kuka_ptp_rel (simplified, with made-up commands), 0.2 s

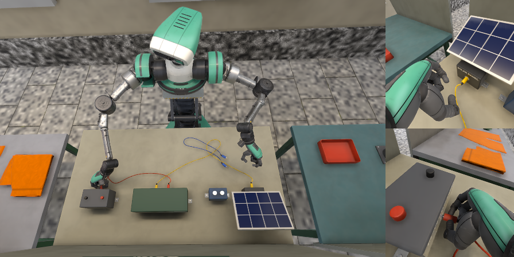R joints 89 48 -103 61 48 -66 130, 660 -480 33, 43 -1 -90, -1 -100 0, 3, tips 15 34 106, 18 57 109, 7 45 63, -10 43 56, -22 42 51. L joints 52 70 -40 111 39 -80 103, 566 372 163, 41 -23 -88, -50 -87 -1, 16, tips 17 -25 106, 17 -69 108, 6 -44 74, -10 -41 66, -22 -39 60. Torso joints 264. Base. Camera 860 96 1211, -44 -2 -90, 1 100 -3

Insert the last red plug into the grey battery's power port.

R: PTP_REL {A1 0.23, A2 1.41, A3 -0.03, A4 2.23, A5 -0.49, A6 -0.54, A7 0.69}
R: GRIP(0.0)
R: SET_thumb({thumb_x -5.3, thumb_y -18.6, thumb_z 9.8})
R: SET_index({index_x -4.1, index_y 18.8, index_z 13.7})
L: PTP_REL {A1 -0.10, A2 0.24, A3 0.08, A4 0.26, A5 0.09, A6 0.03, A7 0.13}
L: GRIP(16.2)
SET_base({forward 0.2, left -0.1, turn_left 0.06})
